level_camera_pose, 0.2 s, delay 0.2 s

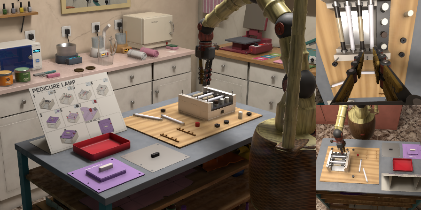R 233 647 2339, -1 100 0, 67 1 -74, 23. Base. Camera 844, 0 31 95, 100 0 0
R558662835499600500567501426023 B500500500

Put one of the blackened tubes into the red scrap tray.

R565674849499600501567501426023
